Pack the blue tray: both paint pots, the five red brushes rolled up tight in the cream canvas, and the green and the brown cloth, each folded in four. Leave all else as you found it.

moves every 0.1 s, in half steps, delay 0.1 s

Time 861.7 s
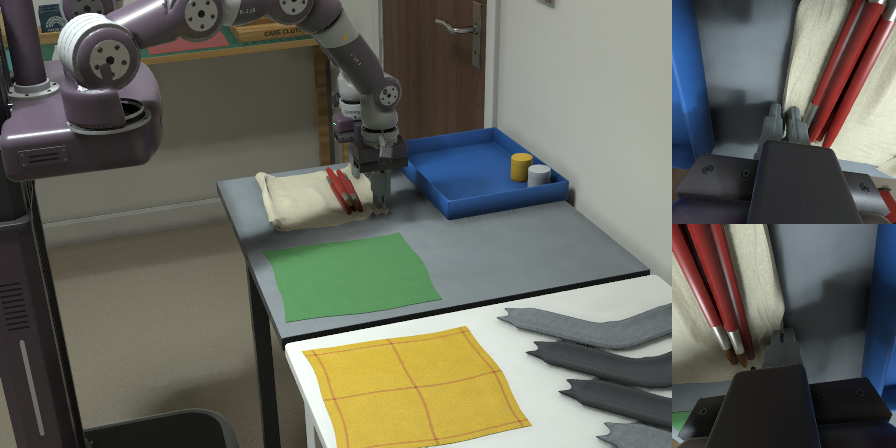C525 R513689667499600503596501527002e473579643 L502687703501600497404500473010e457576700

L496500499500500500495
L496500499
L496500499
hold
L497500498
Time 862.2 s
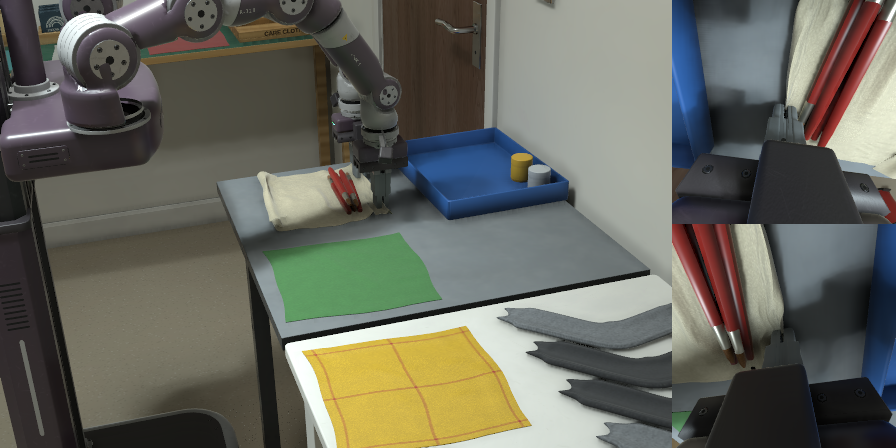C525 R513689667499600503596500527002e473579643 L502687703501600497404500473003e457576700

hold
hold
hold
hold
hold
hold
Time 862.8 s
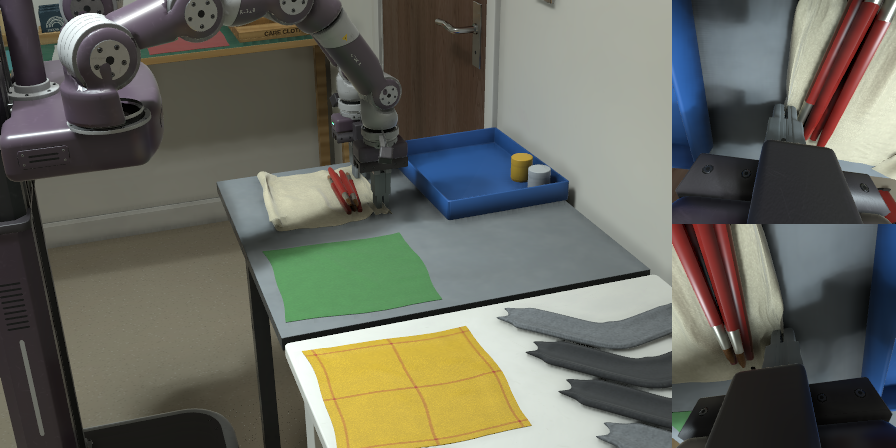C525 R513689667499600503596501527002e473579643 L502687703501600497404500473002e457576700

hold
hold
hold
hold
hold
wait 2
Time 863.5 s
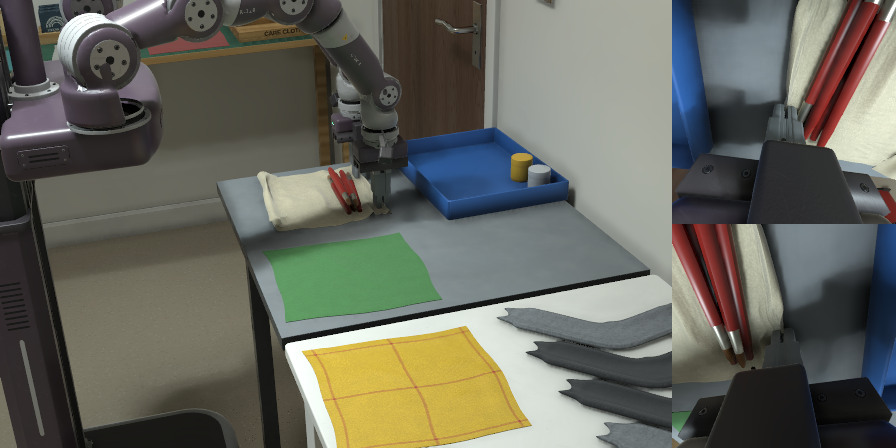C525 R513689667499600503596501527002e473579643 L502687703501600497404500473002e457576700

hold
hold
hold
hold
hold
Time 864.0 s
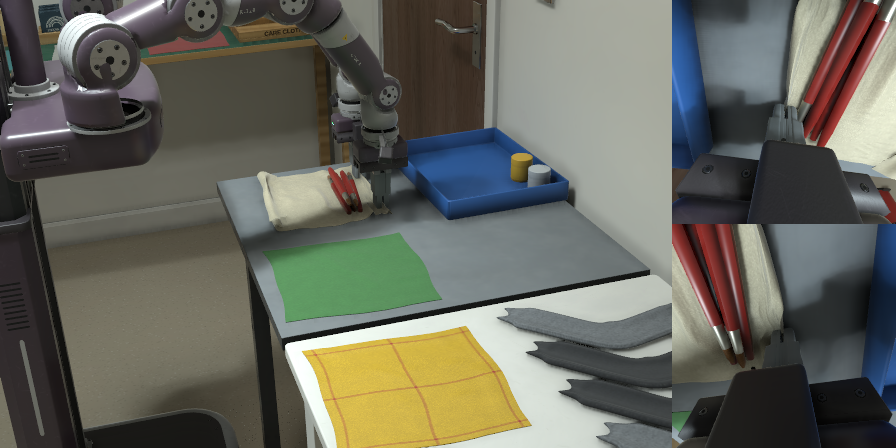C525 R513689667499600503596501527002e473579643 L502687703501600497404500473002e457576700

hold
hold
hold
hold
hold
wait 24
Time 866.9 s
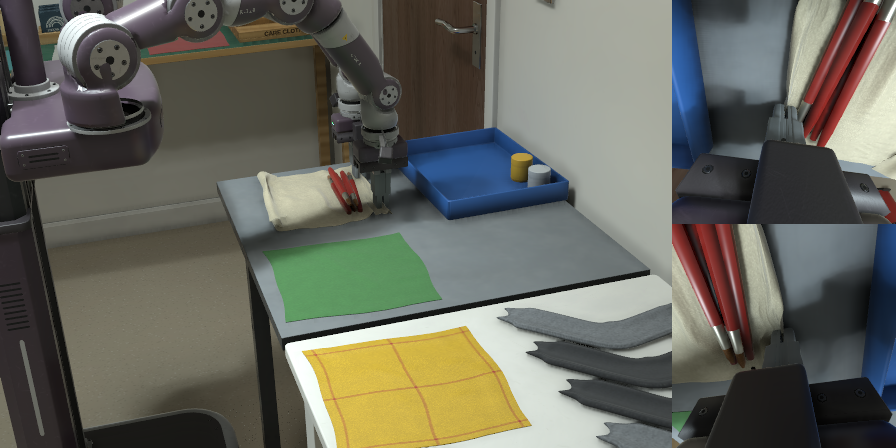C525 R513689667499600503596501527002e473579643 L502687703501600497404500473002e457576700

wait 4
R502500501501500498506 L500500500500500500506
R503500502501500498514 L504500501500500500514
R506500502 L508500503
R509498501500500500503 L511500502500500500504
R509496501 L506498502
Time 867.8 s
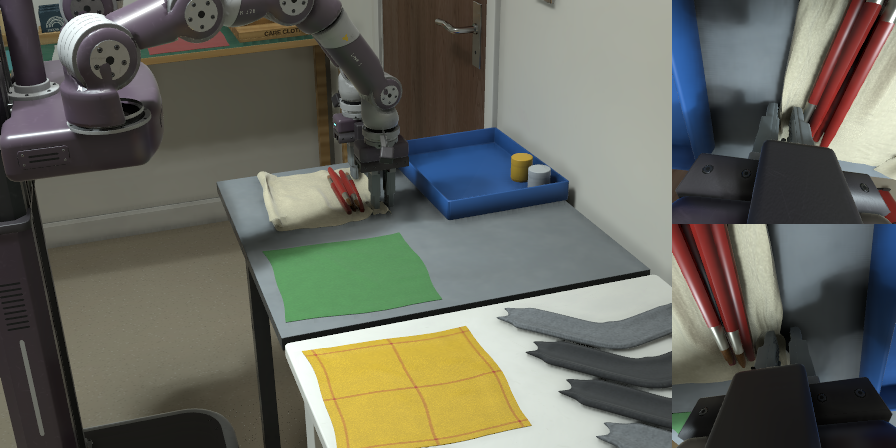C525 R514689667499600503596500527019e473580642 L503687704501600497404500473020e458577700

R504496501 L504494501
hold
hold
hold
hold
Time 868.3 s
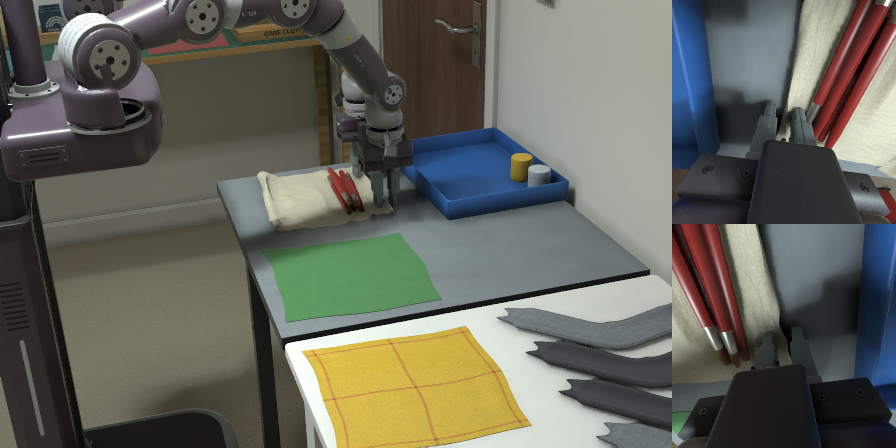C525 R515689667499600503596500527019e473580642 L504687704500600497404500473020e458577700

R500492500 L498494499
R500486500 L498490499
R497478501 L497480501
R496470499500502500500 L496474502498500499500
R494464501 L497470505
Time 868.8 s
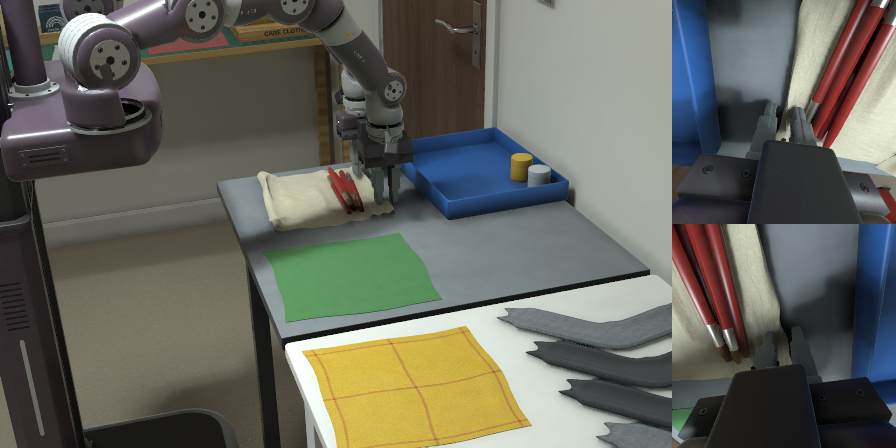C525 R515686668499600503596500527019e473577642 L504685704501600497404500473020e457574701

R491466503500500500507 L493468510
R483472508498500499500 L486472517
R475480510498500499513 L481480526500500500503
R468486513497500501500 L478484531
R467490514497500501505 L475486531500500500504
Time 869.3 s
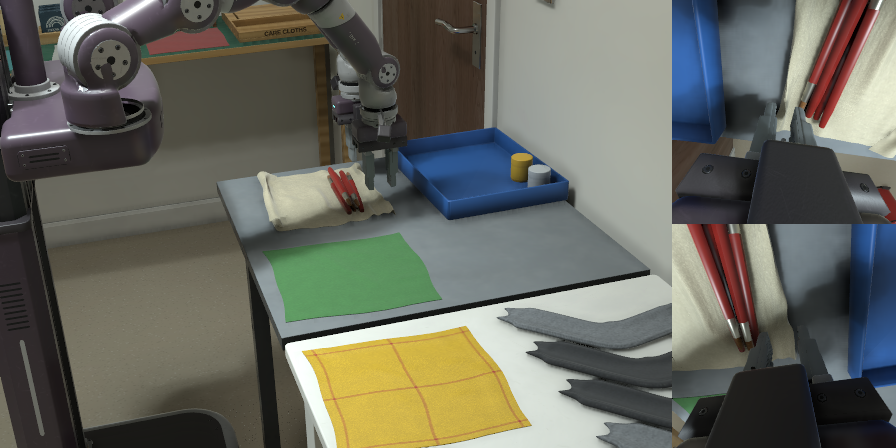C525 R512679670500600503596499526032e470570644 L501678708501600496404500473023e455567704

R467492514 L476488530
R464498515500500500503 L479490529
R463502516 L480496527
R463506516500500500503 L481498526
R466506516 L483498522
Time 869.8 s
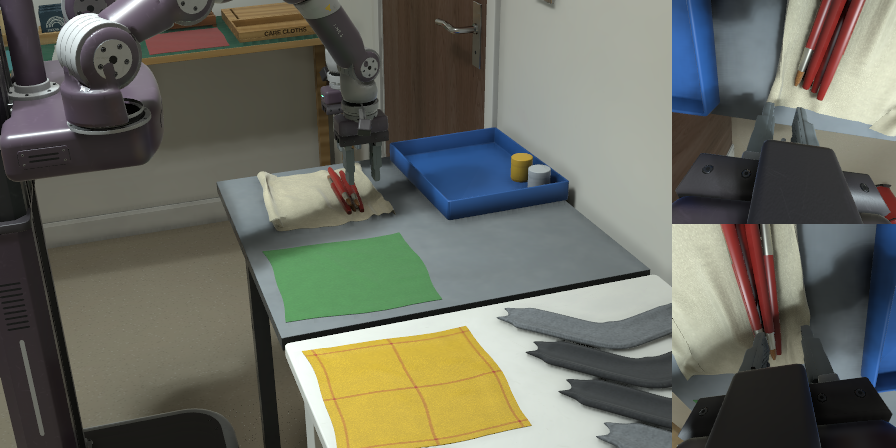C525 R503678674500600502596500526043e466566648 L496676716501600496404500474024e453564709

R470506514 L485498519
R476504508 L488498514
R483502504 L492498509
hold
hold
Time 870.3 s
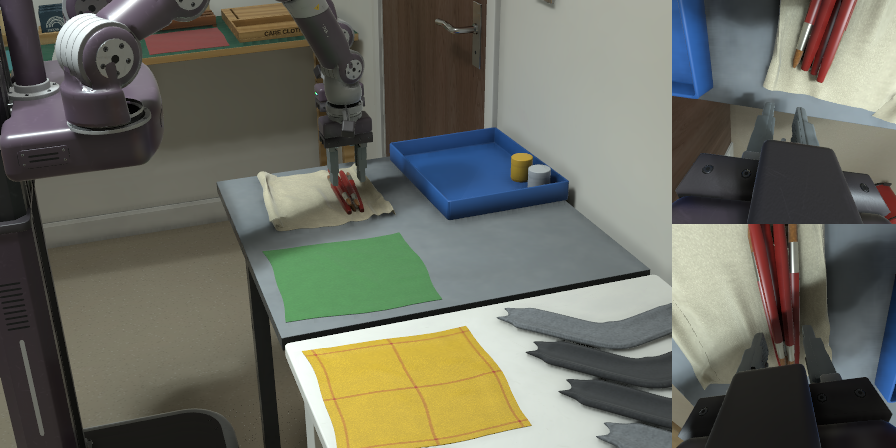C525 R497680677500600501596500526043e464566650 L493676720501600496404500473024e452563711

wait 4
L499498497
hold
hold
hold
R498500499500500500503
R499502502500500500509
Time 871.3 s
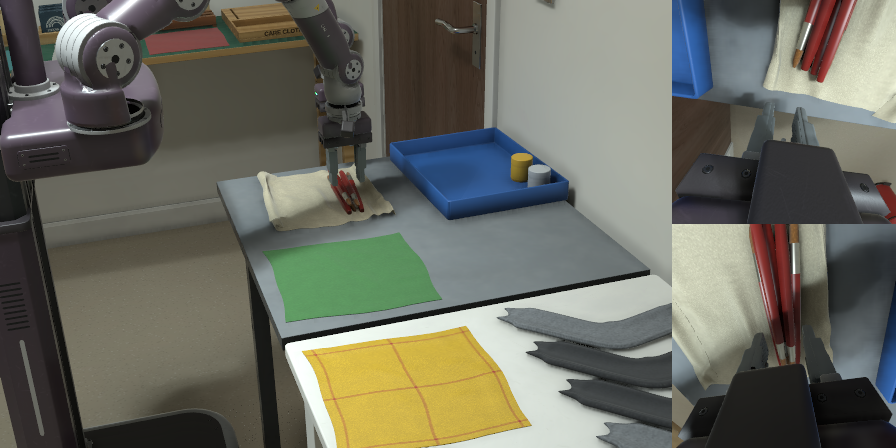C525 R497680677500600502596500526044e464566650 L493676720501600496404500473024e452563711

R498508503
R498510503500498500504
R498514503
R498516503
R498518503
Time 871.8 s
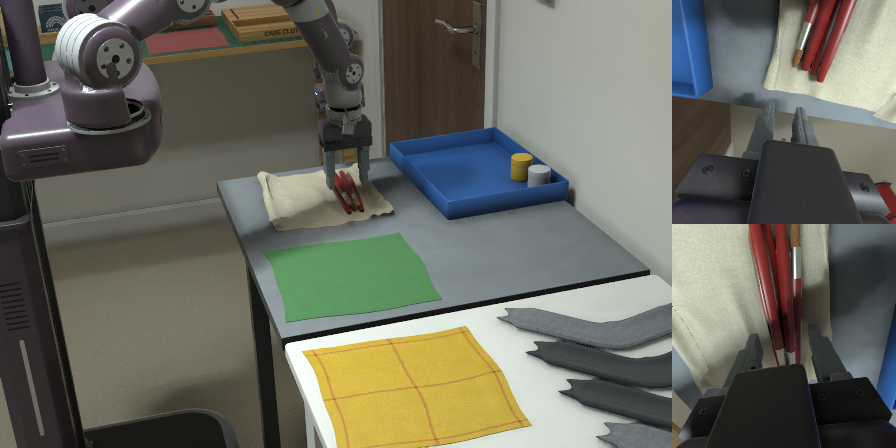C525 R497683678500600501596500527056e464570651 L493676720501600496404500473024e452563711

R499516502
R498516499
R498514499
R498508499
R497504501
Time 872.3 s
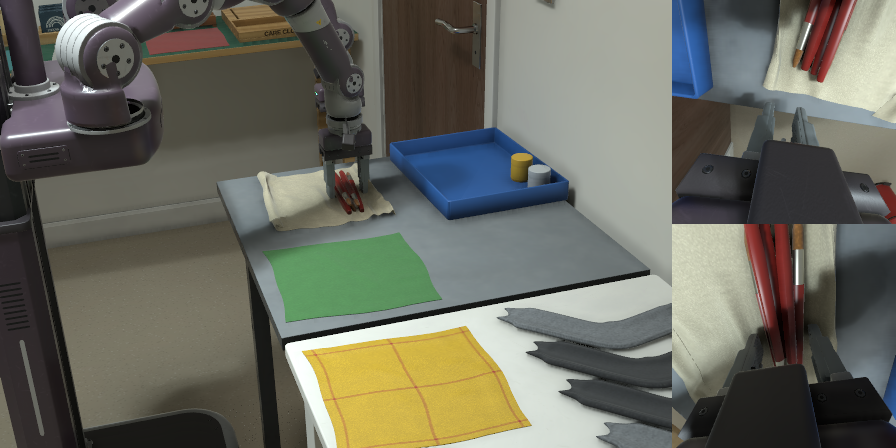C525 R497687678500600501596500527056e464573652 L493676720501600496404500473024e452563711

R498502499
R498500499
hold
hold
R498498499500500500495
hold
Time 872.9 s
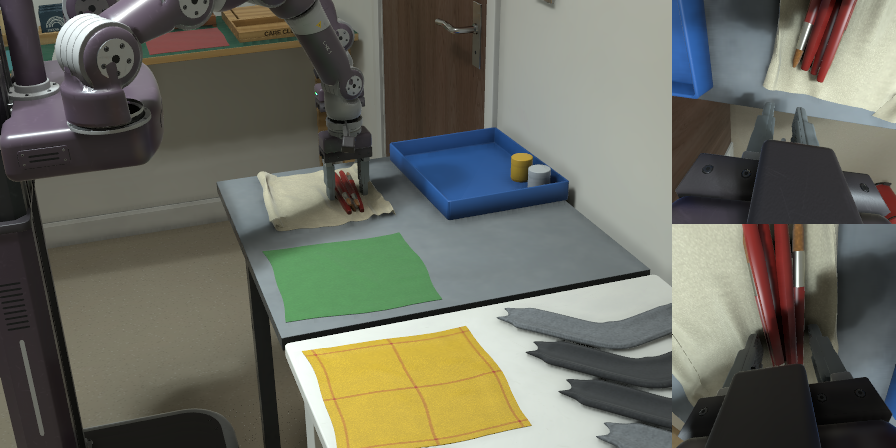C525 R497688679500600501596500527055e464574652 L493676720501600496404500473024e452563711

hold
hold
R499498497500500500496
hold
R497498498500500500496
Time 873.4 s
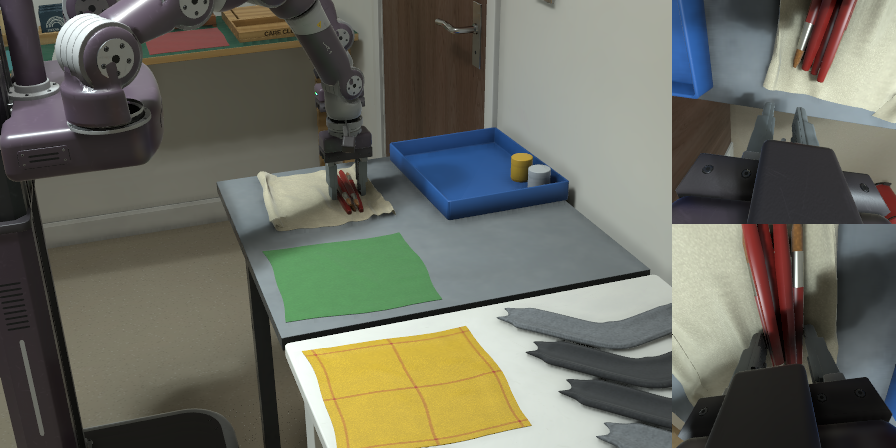C525 R497688679499600501596500527047e465574652 L493676720501600496404500473024e452563711

hold
hold
R497498498
R495498497500500500494
R494498498
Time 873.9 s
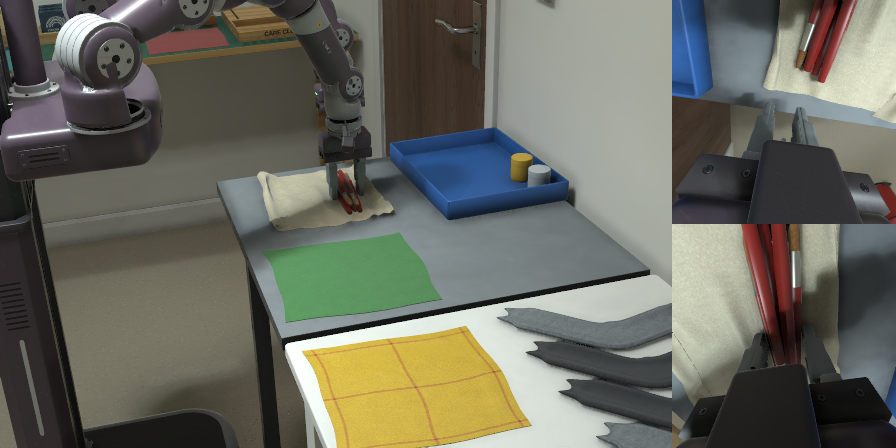C525 R496688678499600501596500527037e464573652 L493676720501600496404500473024e452563711

R494498498500500500496
hold
R497498498
R497498498500500500495
R498498499500500500495
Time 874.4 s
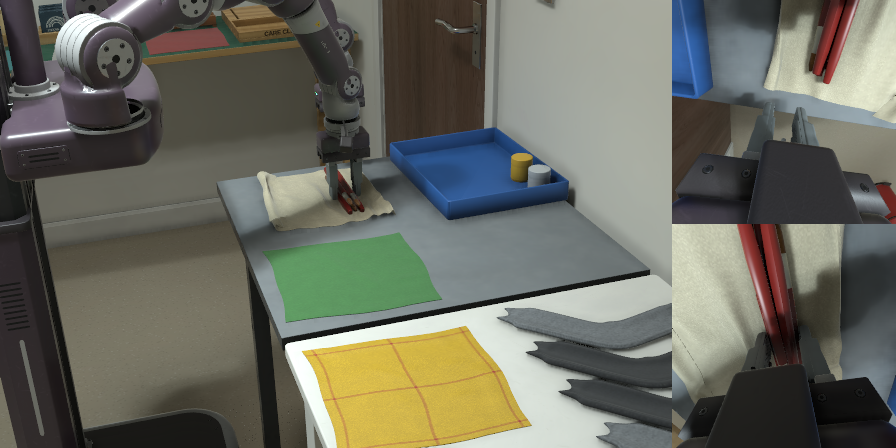C525 R496688678499600501596500527036e464573652 L493676720501600496404500473024e452563711

hold
hold
hold
R499498497502500501504
hold
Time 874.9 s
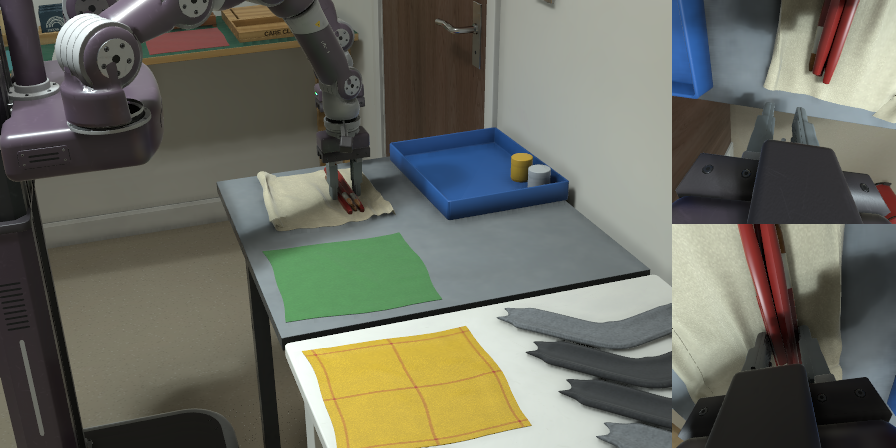C525 R496688678499600501596501527035e464573652 L493676720501600496404500473024e452563711

hold
hold
hold
hold
hold
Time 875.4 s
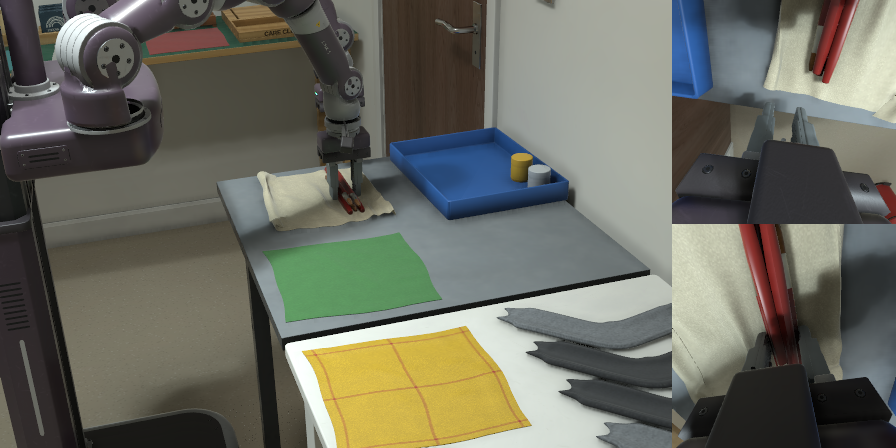C525 R496688678499600502596501527035e464573652 L493676720501600496404500473024e452563711

hold
hold
hold
hold
hold
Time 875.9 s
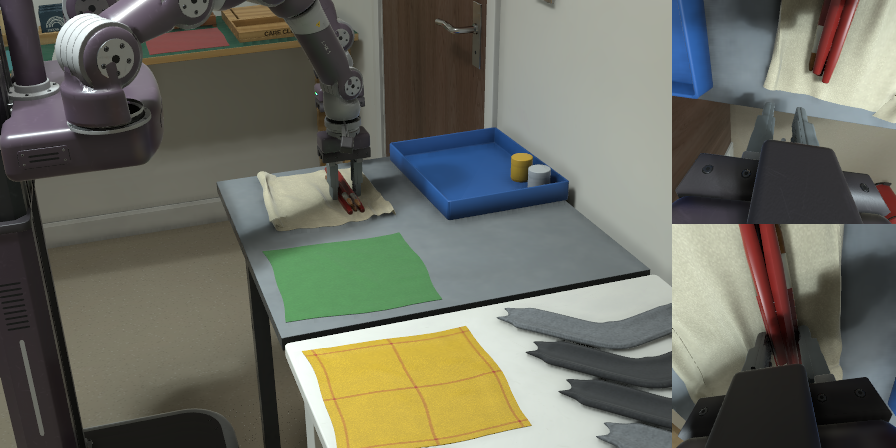C525 R496688678499600502596501527035e464573652 L493676720501600496404500473024e452563711

hold
hold
hold
hold
hold
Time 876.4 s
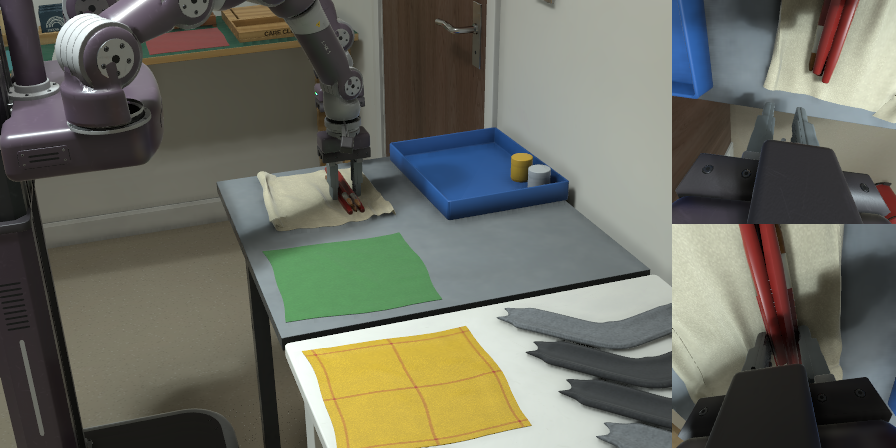C525 R496688678499600502596501527035e464573652 L493676720501600496404500473024e452563711

hold
hold
hold
hold
hold
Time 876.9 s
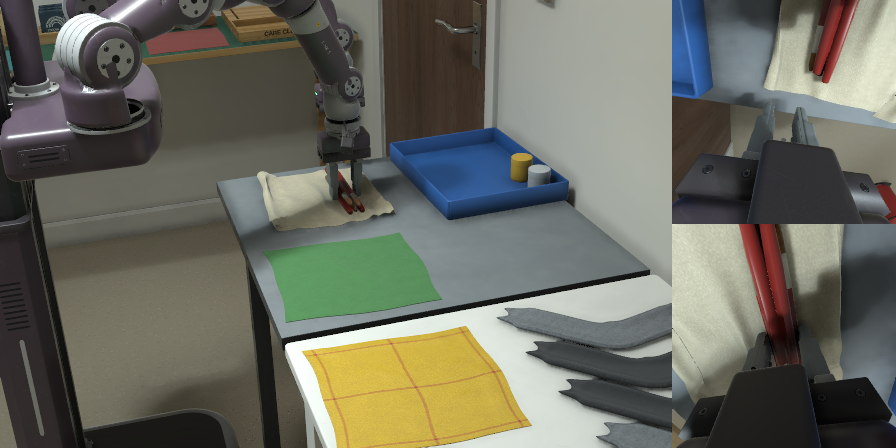C525 R496688678499600502596501527035e464573652 L493676720501600496404500473024e452563711

hold
hold
hold
hold
hold
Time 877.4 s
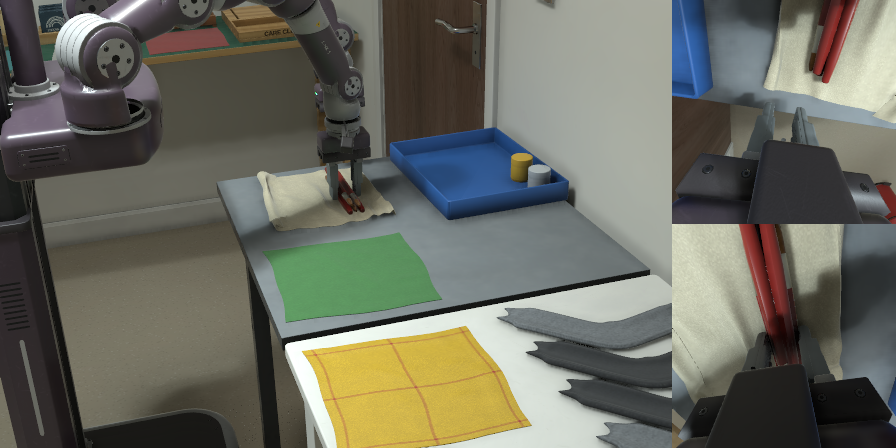C525 R496688678499600502596501527035e464573652 L493676720501600496404500473024e452563711

hold
hold
hold
hold
hold
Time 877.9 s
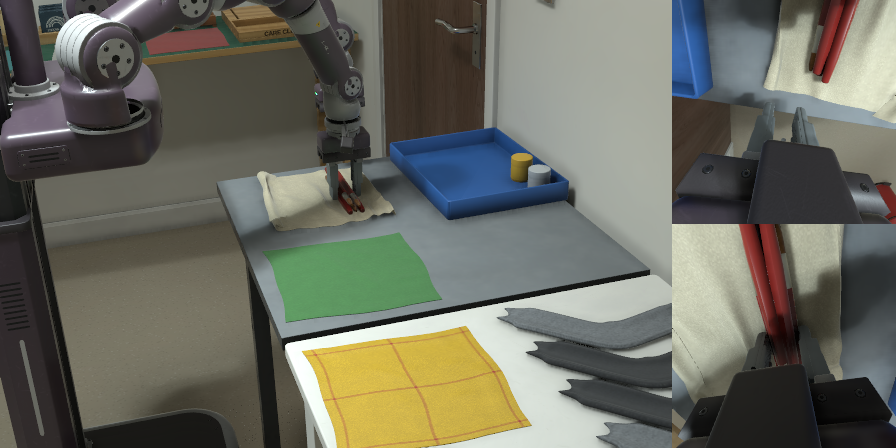C525 R496688678499600502596501527035e464573652 L493676720501600496404500473024e452563711

hold
hold
hold
hold
hold
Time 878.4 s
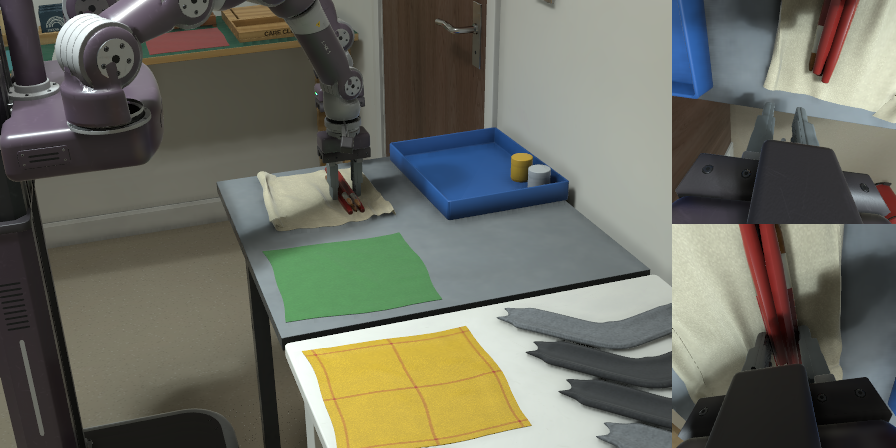C525 R496688678499600502596501527035e464573652 L493676720501600496404500473024e452563711

hold
hold
hold
hold
hold
hold
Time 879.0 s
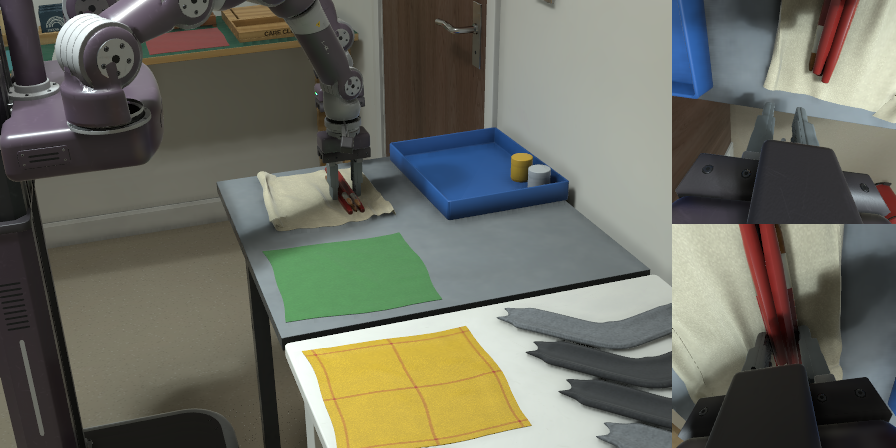C525 R496688678499600502596501527035e464573652 L493676720501600496404500473024e452563711

hold
hold
hold
hold
hold
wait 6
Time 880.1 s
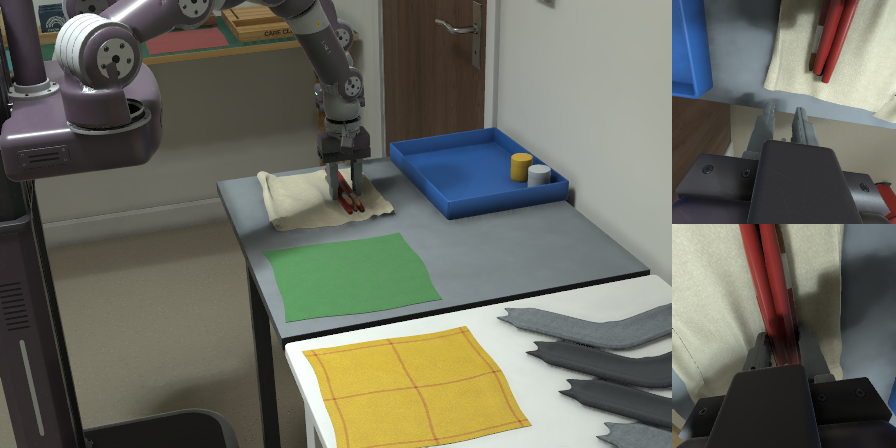C525 R496688678499600502596501527035e464573652 L493676720501600496404500473024e452563711

hold
hold
hold
hold
hold
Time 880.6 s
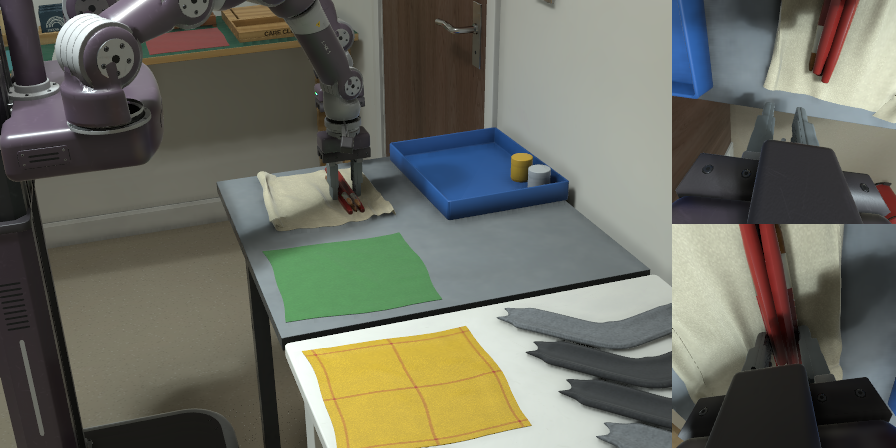C525 R496688678499600502596501527035e464573652 L493676720501600496404500473024e452563711

hold
hold
hold
hold
hold
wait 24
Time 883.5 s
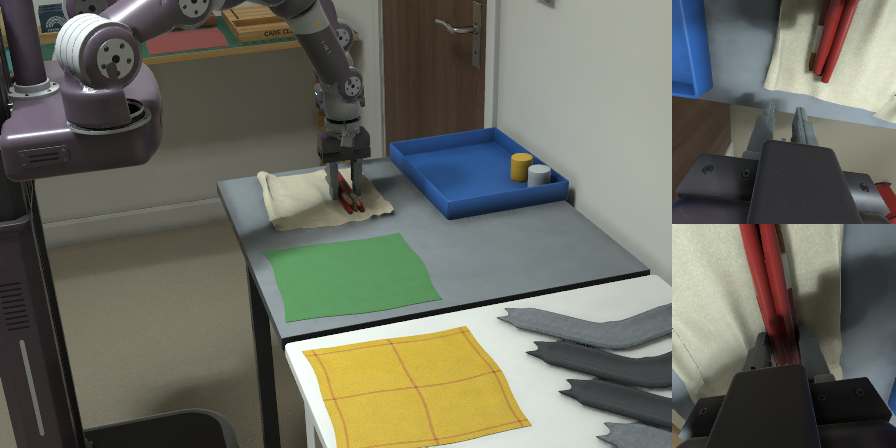C525 R496688678499600502596501527035e464573652 L493676720501600496404500473024e452563711

hold
hold
hold
hold
hold
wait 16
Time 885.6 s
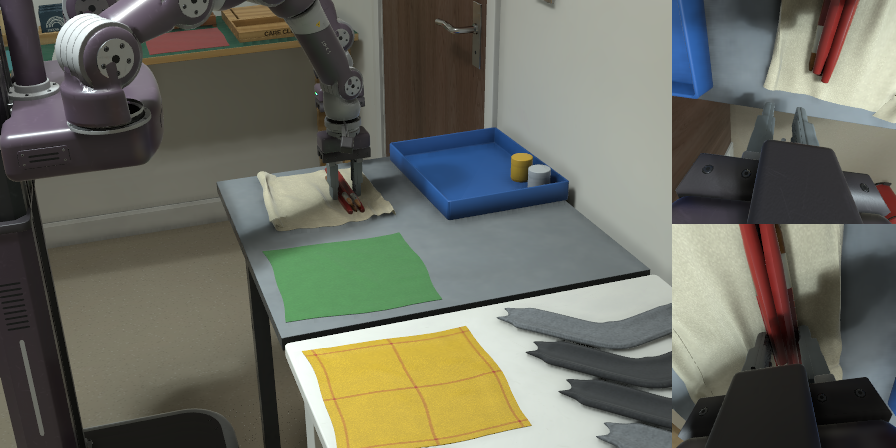C525 R496688678499600502596501527035e464573652 L493676720501600496404500473024e452563711

hold
hold
hold
hold
hold
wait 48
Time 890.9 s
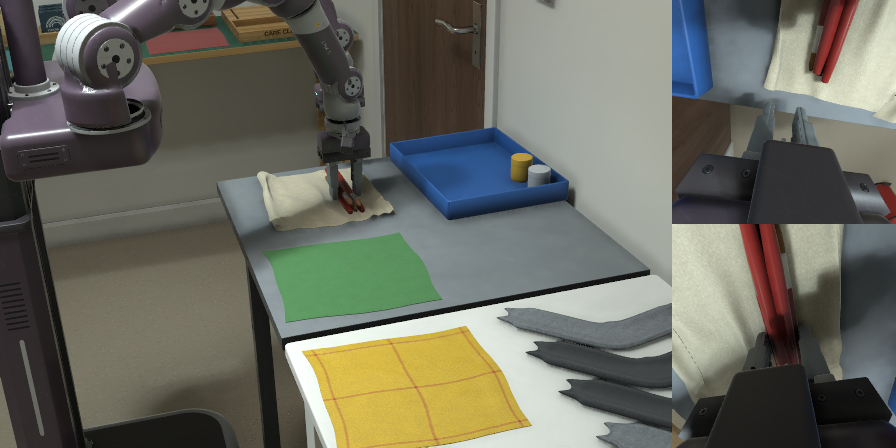C525 R496688678499600502596501527035e464573652 L493676720501600496404500473024e452563711

hold
hold
hold
hold
hold
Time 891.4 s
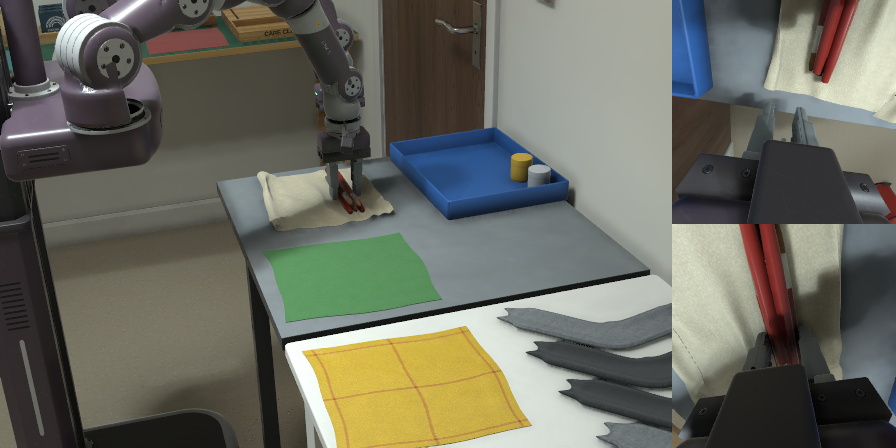C525 R496688678499600502596501527035e464573652 L493676720501600496404500473024e452563711

hold
hold
hold
hold
hold
hold
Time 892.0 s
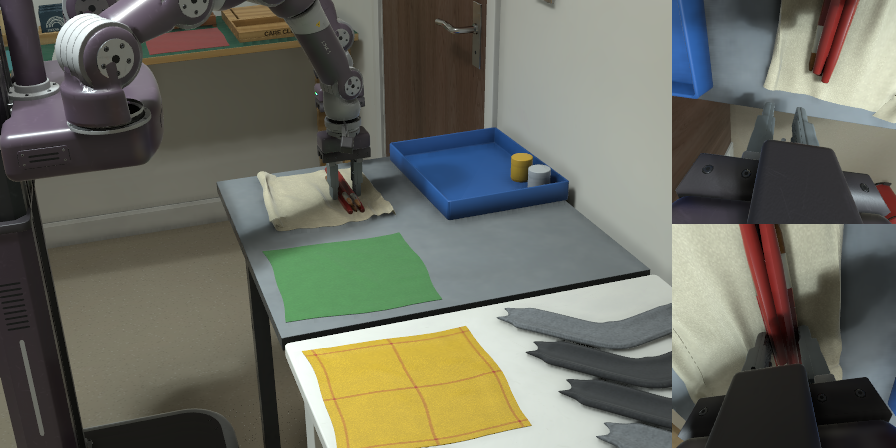C525 R496688678499600502596501527035e464573652 L493676720501600496404500473024e452563711

hold
hold
hold
hold
hold
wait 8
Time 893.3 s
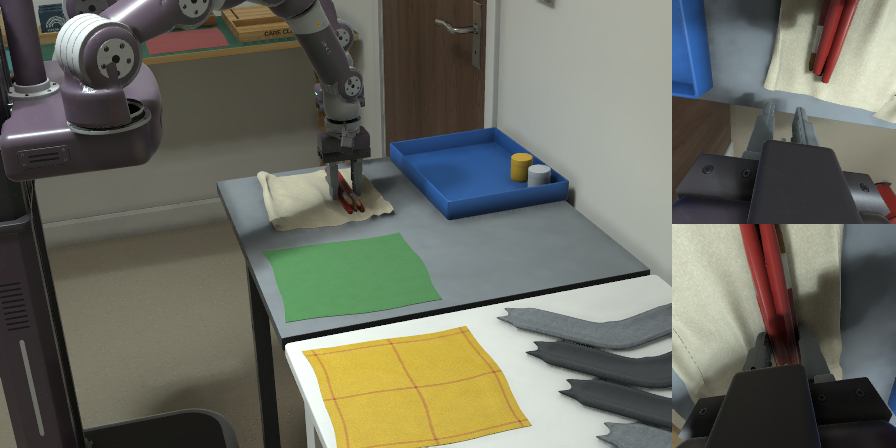C525 R496688678499600502596501527035e464573652 L493676720501600496404500473024e452563711

hold
hold
hold
hold
hold
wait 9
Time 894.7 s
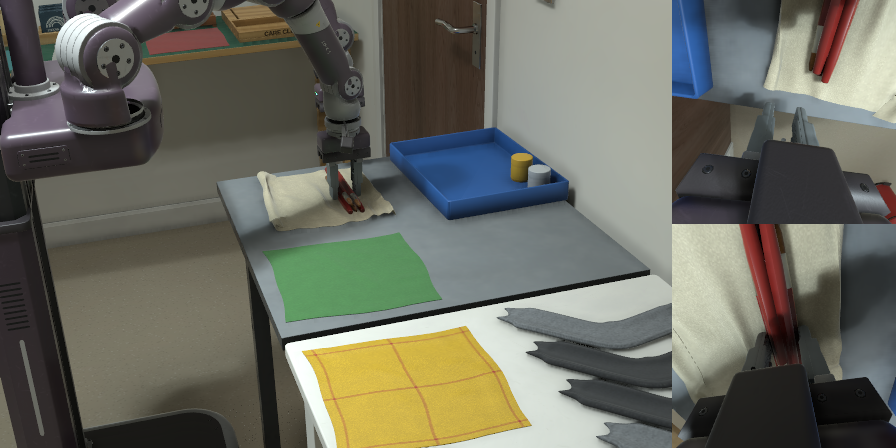C525 R496688678499600502596501527035e464573652 L493676720501600496404500473024e452563711

hold
hold
hold
hold
hold
hold
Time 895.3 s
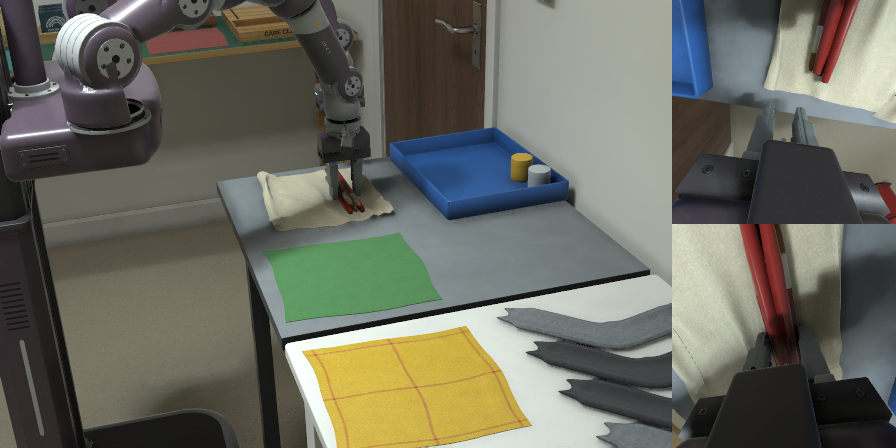C525 R496688678499600502596501527035e464573652 L493676720501600496404500473024e452563711

hold
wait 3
R497496498499500497500
hold
R496494499
R494494498
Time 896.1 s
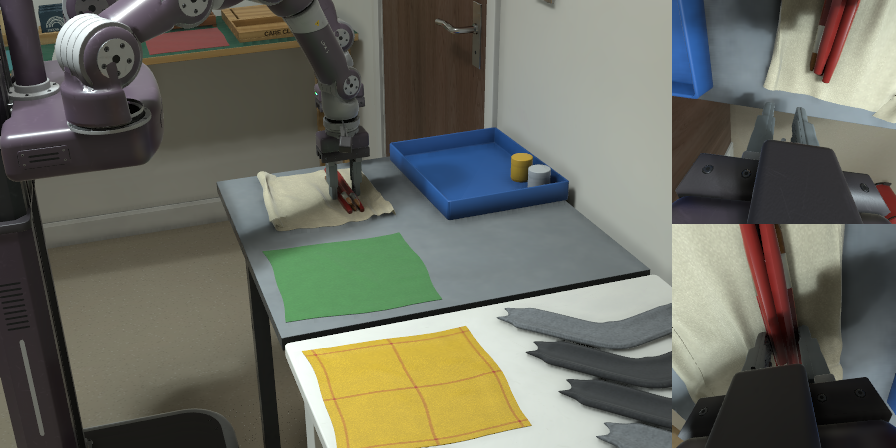C525 R495688678500600501596500527035e464572652 L493676720501600496404500473024e452563711

R492496497
R492500497
R495502497
R497502498
R498502499
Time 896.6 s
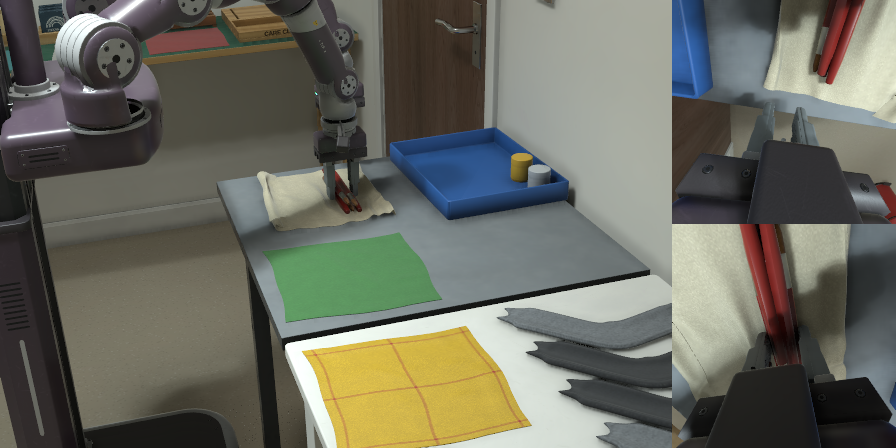C525 R494688678500600501596500527035e464572652 L493676720501600496404500473024e452563711

hold
hold
hold
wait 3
R498498499500502500510
hold
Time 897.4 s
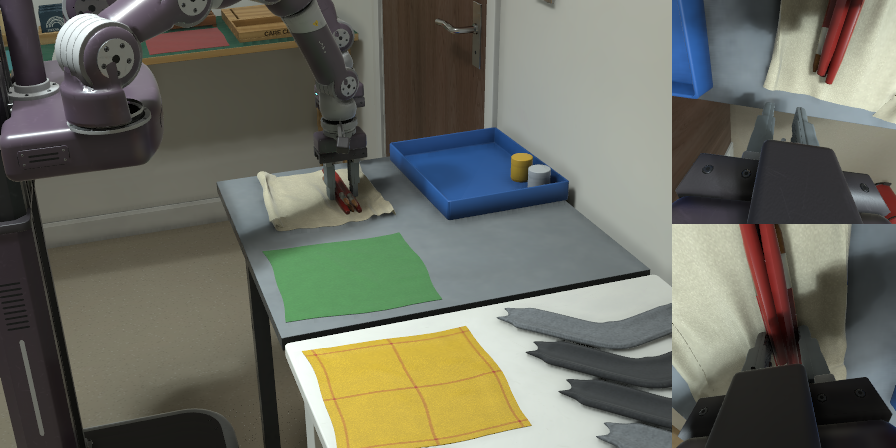C525 R494688678500600501596500527044e464572652 L493676720501600496404500473024e452563711

hold
hold
hold
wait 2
R499498497500500500494
hold
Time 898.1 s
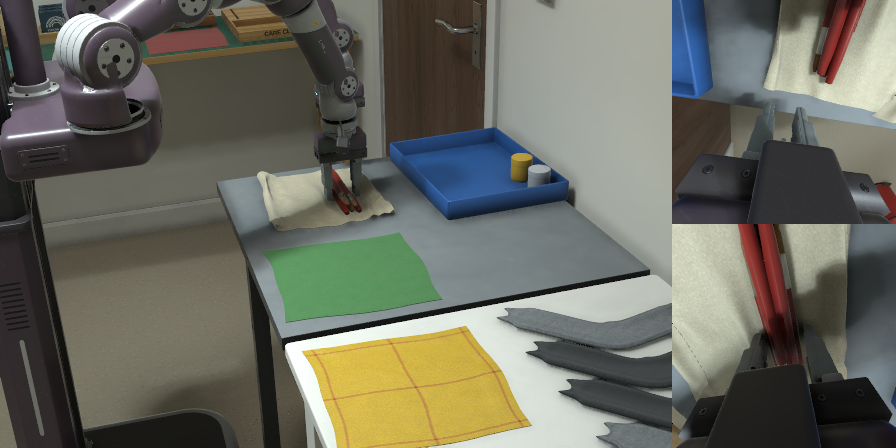C525 R494688678500600501596500526045e464572652 L493676720501600496404500473024e452563711

hold
R498500499501500498506
hold
hold
hold
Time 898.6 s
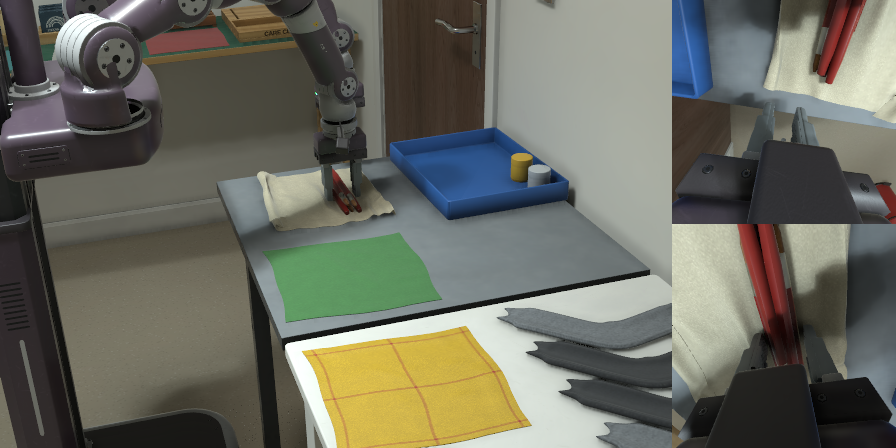C525 R494688678500600502596499526045e464572652 L493676720501600496404500473024e452563711

R498494499
R498484499
R498476499
R498470499
R497472498
